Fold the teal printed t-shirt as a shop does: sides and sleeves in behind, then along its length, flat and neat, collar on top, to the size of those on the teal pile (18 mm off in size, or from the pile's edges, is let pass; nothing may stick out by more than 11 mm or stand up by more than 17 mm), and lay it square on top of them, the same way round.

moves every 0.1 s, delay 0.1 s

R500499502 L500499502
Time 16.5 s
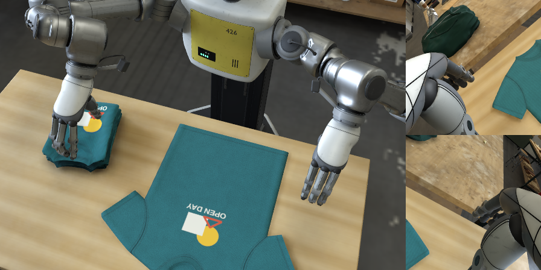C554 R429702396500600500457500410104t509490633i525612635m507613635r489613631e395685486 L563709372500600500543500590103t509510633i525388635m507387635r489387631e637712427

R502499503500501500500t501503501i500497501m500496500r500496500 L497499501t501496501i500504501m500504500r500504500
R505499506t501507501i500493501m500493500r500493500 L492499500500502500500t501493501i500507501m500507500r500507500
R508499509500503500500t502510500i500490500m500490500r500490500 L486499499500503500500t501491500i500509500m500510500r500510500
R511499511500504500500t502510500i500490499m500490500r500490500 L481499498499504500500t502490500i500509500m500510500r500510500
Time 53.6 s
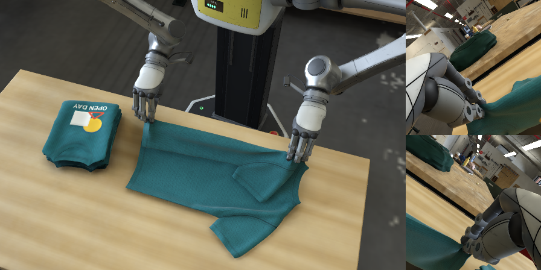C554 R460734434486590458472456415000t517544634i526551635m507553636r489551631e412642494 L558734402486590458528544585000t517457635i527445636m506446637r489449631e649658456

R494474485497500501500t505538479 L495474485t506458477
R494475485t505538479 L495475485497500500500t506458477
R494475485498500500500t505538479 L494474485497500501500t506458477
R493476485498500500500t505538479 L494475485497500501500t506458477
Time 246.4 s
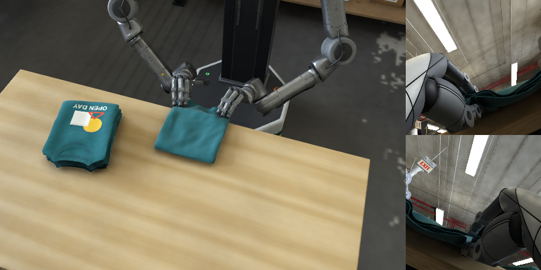C554 R481777484495516401495401484003t517539635i526557637m509559637r489553632e424747576 L514778474446517417505598516000t518453631i526438635m506438636r488442629e620764538

Rt506544477 Lt503471484m500514493r500502500
Rt506544477r500494497 Lt503471484
Rt506544477 Lt503471484
Rt506544477 Lt503471484r500502499
Rt506544477 Lt503471484
Rt506544477 Lt503471484
Rt506544477 Lt503471484
Rt506544477 Lt503471484
Rt506544477 Lt503471484
Rt506544477 Lt503471484
Rt506544477 Lt503471484
R500500500501500499500t506544477 L500499500501500500500t503471484
R500499500502500499500t506544477 L500497500502500499500t503471484
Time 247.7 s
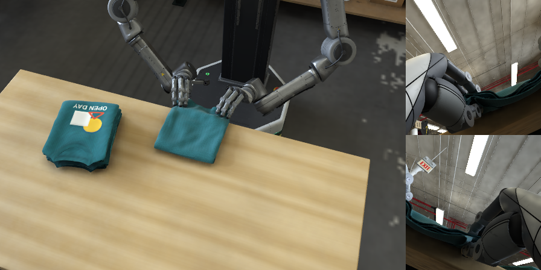C554 R481777484495516401495401484003t517539635i526557637m510559637r489552631e424747576 L514778474446517417505598517000t518453631i527438635m506438636r488444629e620764538

R500498501503500499500t506544477 L500496500503500499500t503471484
R500496501505500499500t506544477 L500495500505500499500t503471484
R500494500506500498500t506544477 L500492500506500498500t503471484
R500491499507499497500t506544477e490490499 L500490500507500498500t503471484
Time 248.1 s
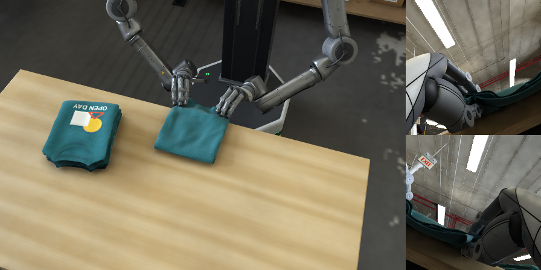C554 R481776484495522403493403478003t517539635i526557637m510559637r489550630e422746577 L514777473447523419507597523000t518453631i527438635m506438636r488445629e623764539

R500489499509499497500t506544477e488488499 L500489500508500497500t503471485i494523490
R500488499510500497500t506544477e488488501 L500487499510501497500t503471485
R499487499511500496500t506544477e488488502 L500485498511501497500t503470484
R499486499511500496500t506544477e489487501 L500485498510500496500t503470483i494523489m499515493
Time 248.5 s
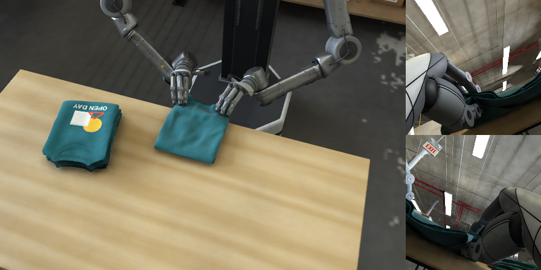C554 R481773483497536407489407465003t517539635i526557636m510559637r489548629e417740577 L513772473447536423511593536000t518453631i527439636m506438636r488445629e626764541

R499486499511500497500t506544477 L499486498510500496500t504469483
R499486498510500497500t506544477 L499485498511500497500t504469484i495524489
R499485497510500496500t506544477 L499485498511500497500t504469484m500513494
R499485497511500496500t506544477 L499484497510499497500t504469483
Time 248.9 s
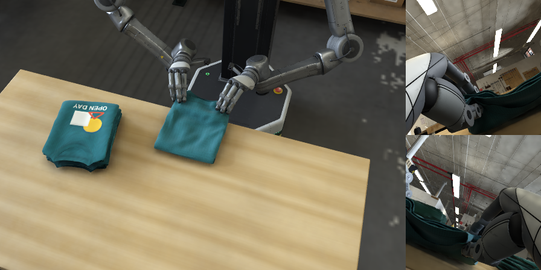C554 R480768482499550414484415450003t517539635i526557636m510559637r489548629e412735578 L513767472449551431516585551000t518453632i524437636m506439636r488445629e627764542

R498485496511500496500t506544477 L499484496510499496500t504469483i496526488m500514493
R498485495511500496500t506544477e492483494 L498485495511500496500t504469483
R498485495511500497500t506544477e492481492 L498485494511500496500t504469482
R499484494511500497500t506544477e493481492 L498485494511499496500t504468483
